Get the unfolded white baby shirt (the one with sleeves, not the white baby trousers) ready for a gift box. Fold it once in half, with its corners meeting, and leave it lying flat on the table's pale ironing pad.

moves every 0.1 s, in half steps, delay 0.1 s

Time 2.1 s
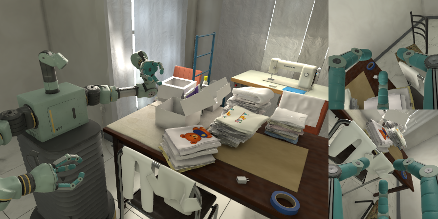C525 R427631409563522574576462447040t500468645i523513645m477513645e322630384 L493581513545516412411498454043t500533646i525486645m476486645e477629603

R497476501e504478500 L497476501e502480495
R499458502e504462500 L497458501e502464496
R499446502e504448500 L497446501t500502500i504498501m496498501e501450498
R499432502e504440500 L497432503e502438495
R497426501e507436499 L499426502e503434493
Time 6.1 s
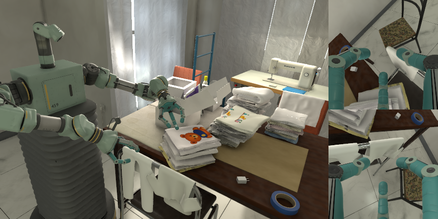C525 R473643447574565517514509401052t500466647i529517647m471517647e377578398 L518630473532558425411490455051t500534647i529483647m471483647e478628577

R562556557505534527500 L533608442531502523500
R558554555506534525500e583672564 L531602446529502522500
R553548548505530522500e569686575 L529592451527502519500
R540542538504526520500e550676578 L522574462522502514500
R527528523503518512500e535622568 L513552471516500509500
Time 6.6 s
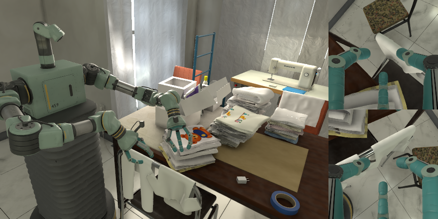C525 R485654457565576505491514401052t500466647i530517647m470517647e394611411 L524651463520575437412486455051t500534647i529483647m471483647e480627559

R514514513501512507500e522570547 L506528483508500506500
R504504506 L501510492
L497500497502500501500
hold
hold
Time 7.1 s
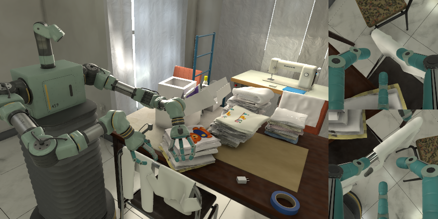C525 R488657460561579501483515402052t500466647i530517647m470517647e397620417 L525657460517579441412485454051t500534647i529483647m471483647e480626554

L497498501
hold
hold
R496496498
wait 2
L498500499
L498504499
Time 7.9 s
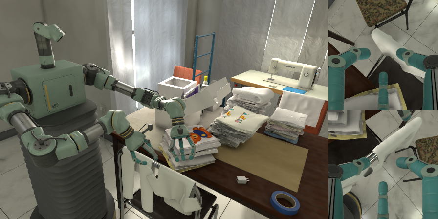C525 R488657459561579501484515402052t500466647i530517647m470517647e396620416 L526657461517579441412485454051t500534647i529483647m471483647e480626554

L499514497
L501522498
L502532496
L504536495
L502536495
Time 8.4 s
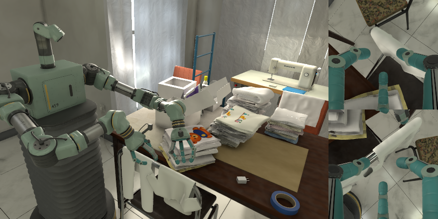C525 R488657459561579501484514402052t500466647i530517647m470517647e396620416 L526662460517579442412485454051t500534647i529483647m471483647e479629553

L502532496
L501524498
L501514498
hold
hold
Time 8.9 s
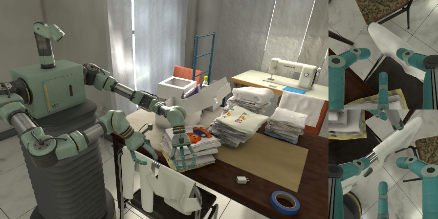C525 R488657459561579501484514402052t500466647i530517647m470517647e396620416 L527669459517579441412485454051t500534647i529483647m471483647e478631552

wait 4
L496496500
hold
hold
L496496498
hold
hold
L496498500
L496504500
L496508500
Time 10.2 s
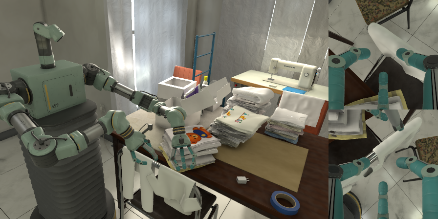C525 R488657459561579501484514402052t500466647i530517647m470517647e396620416 L527669459517579442412485454051t500534647i529483647m471483647e478631552

L497512501
L497512501
L497512501
L496510500
L496510498
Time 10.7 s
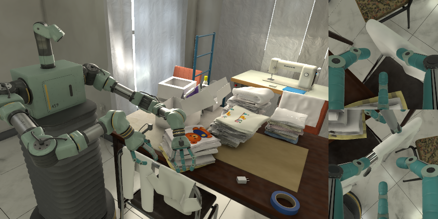C525 R488657459561579501484514402052t500466647i530517647m470517647e396620416 L527672459517579441412485454051t500534646i529483647m471483647e477633552

L496512498
L496514498
L496494498t500503501
Lt500504501
Lt500505502
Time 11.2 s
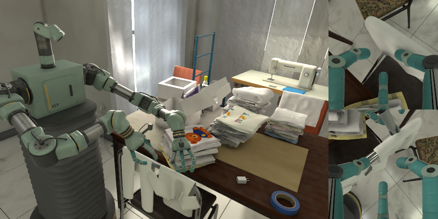C525 R488657460561579501484514402052t500466647i530517647m470517647e396620416 L528673459517579441413485454050t500531646i529483647m471483647e477633552

Lt500505501
hold
Lt500505501
Lt500505502
L495496498t500506502
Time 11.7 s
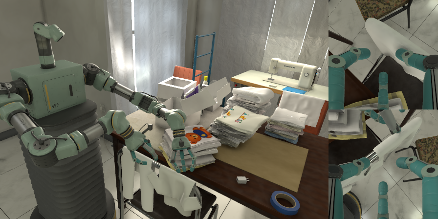C525 R488657459561579501484514402052t500466647i530517647m470517647e396620416 L528673459517579442412485454051t500533646i529483647m471483647e477633552

L491494496
L488492492t500506501
L485494489
L486496487
L486498487
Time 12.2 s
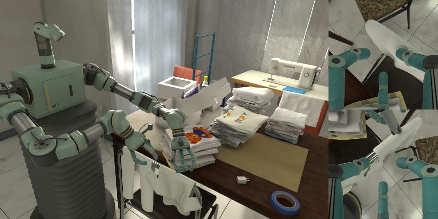C525 R488657460561579501484514402052t500466647i530517647m470517647e396620416 L527671459518579441412485454051t500533646i529483647m471483647e477632552

L487502485t500507501
L485502484
L487502485
L488502488t500501501
L489500491t500498500
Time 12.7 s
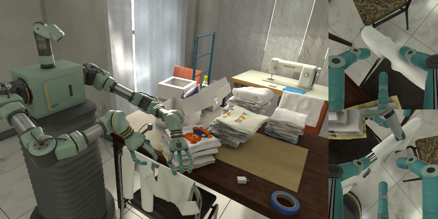C525 R488657459561579502484515402052t500466647i530517647m470517647e396620416 L524672455517579441412485454055t500540648i529483647m471483647e477633550

L489500491t500497500
L489502491t500496500
L490504489t500497499
L492504490t500497499
hold
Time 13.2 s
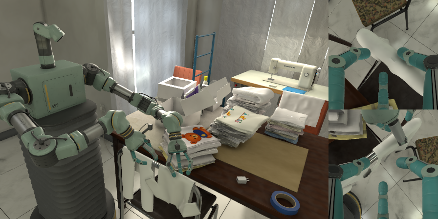C525 R488657460561579501484514402052t500466647i530517647m470517647e396620416 L523673453517579441412485454052t500535647i529483647m471483647e476634548

hold
L496498500
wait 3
L497492501
L498490499
L501482498
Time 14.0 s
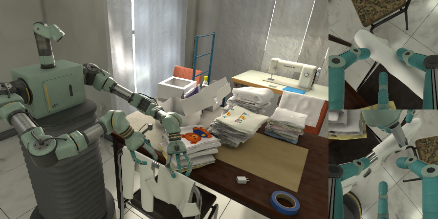C525 R488657459561579501484514402052t500466647i530517647m470517647e396620416 L523673453517579442412485454052t500534647i529483647m471483647e476634548

R498498499 L502476496
R503500499 L507470494
R510504498 L511470490
R523512497 L520476485501498498500
R536520494 L527482479
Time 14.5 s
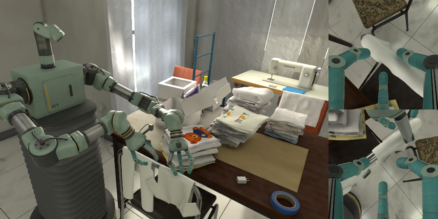C525 R490658459561579501484514402052t500466647i530517647m470517647e397620418 L525668451518579442413485454052t500534647i529483647m471483647e477630545

R547528493 L536490474
R554530492 L540492470
R555530490 L539496472
R548526491 L533496475
R534518493 L523496482
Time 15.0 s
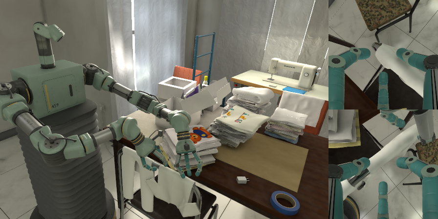C525 R501665457561579502484515402052t500466647i530517647m470517647e402623425 L534668445518579442413486453052t500534647i529483647m471483647e476623533

R521510497 L512496488
R509504500
L498496499
hold
hold
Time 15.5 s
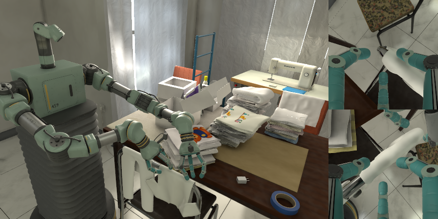C525 R504667457561579501484514402052t500466647i530517647m470517647e404623428 L536668444518579442413486453052t500534647i529483647m471483647e475621529

hold
hold
hold
L493496501
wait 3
R497498501 L495498502
R499502502 L494500499
R500510504 L492508499
R501516507 L489512495
R503520508 L487518494499502502500
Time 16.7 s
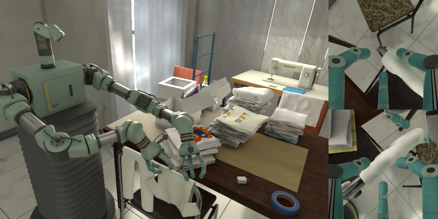C525 R505668457561579502484515402052t500466647i530517647m470517647e404624429 L536669443518579442413486453052t500534647i529483647m471483647e475622529

R503518508 L488516492
R501514507 L491514496
R500508504 L493508497
R498504504
hold
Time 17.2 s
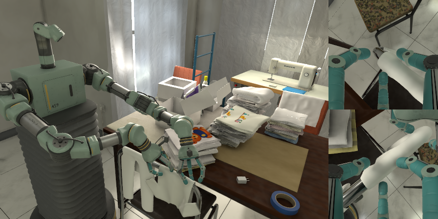C525 R506672459561579502484515402052t500466647i530517647m470517647e405626431 L535673442517579441412485454052t500534647i529483647m471483647e474622526

hold
R496496500
hold
Lt500491500m506503500
Lt500493502m505502502
Lt500492501m507504500
Lt500491500m508505499
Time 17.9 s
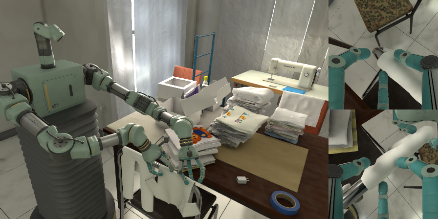C525 R506672459561579501484515402052t500466647i530517647m470517647e405626431 L535673442517579441412485454044t500527648i529483647m475485648e474622526

Lt500489498m509505497
Lt500489498m509505498
Lt500488497m508505497
Lt500488497m507506498
Lt500487496m507507497
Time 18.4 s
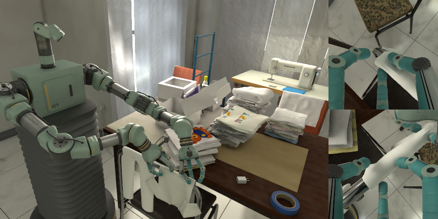C525 R506672459561579501484514402052t500466647i530517647m470517647e405626431 L535672442517579441412485454030t500515647i529483647m483487646e474622526

Lt500487495m507508497
Lt500488495m507508497
Lt500490495m506508497
Lt500490496m506508497
Lt500490497
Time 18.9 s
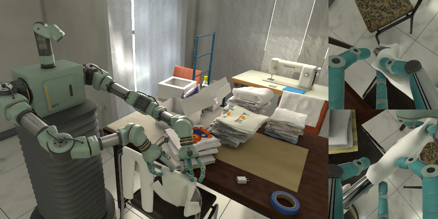C525 R506672459561579501484514402052t500466647i530517647m470517647e405626431 L535672442517579441412485454017t500500642i529483647m488488645e474622526

Lt500493497
Rt500509500m506497501 Lt500497497
Rt500507502m505498502 Lt500499497
Rt500508501m507496499 Lm507510496
Rt500509500m509495498 Lt500498498
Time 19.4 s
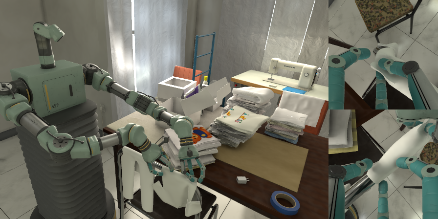C525 R506672459561579501484514402045t500473648i530517647m474515648e405626431 L535672442517579441412485454018t500500642i529483647m488488646e474622526

Rt500511498m509495497 Lm507509496
Rt500512498m508495498
Rt500512497m507495498
Rt500513496m507494498
Rt500513495
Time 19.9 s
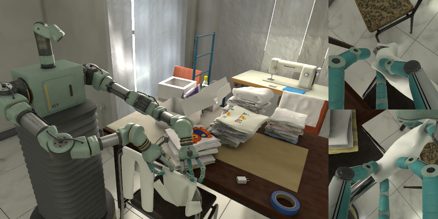C525 R506672459561579502484515402035t500483648i530517647m480515647e405626431 L535672442517579441413485454017t500500642i529483647m488489646e474622526

Rt500513495
Rt500513495m507491497
Rt500513495m507491497
Rt500513495m507491497
Rm507491497
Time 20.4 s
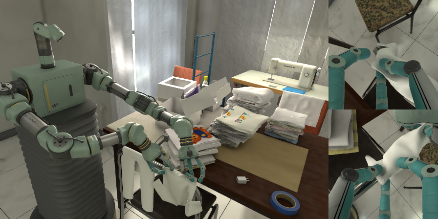C525 R506671459562579502484515402026t500493644i530517647m483515647e405626431 L535672442518579442412485454017t500500642i529483647m488489646e474622526

Rt500512495m506491497
Rt500512494m506490497
R494516495t500512494m506490497 L492498499
R492520494m505487496 L490498498
R492514499m504489496 L489496500
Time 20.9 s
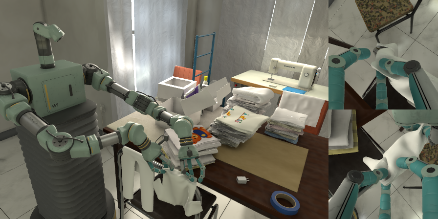C525 R506672458561579501483514402023t500505639i530517647m486513646e404626431 L535672442518579442412485454017t500500642i529483647m488489646e474622526

R493502501 L488492501
R492496503
R492492503 L490490502
L492492503
R493492501 L491492505
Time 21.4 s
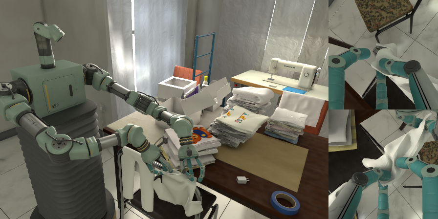C525 R505673458561579501484514402023t500507639i530517647m484509646e404627430 L534671442517579442413485454017t500500642i529483647m488489646e474623528

L491494505
R493492501 L493494506
L494492504
R493494501 L494492504m508509495
L492492503
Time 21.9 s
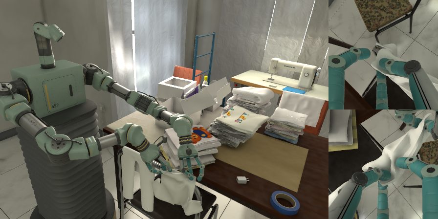C525 R504672458561579501484514402023t500507639i530517647m484508646e403627429 L534671443517579441412485454017t500501642i529483647m488489646e475623529

R493494501
L494494504
R496494500
R496490498 L494490499
R498486495 L494484495
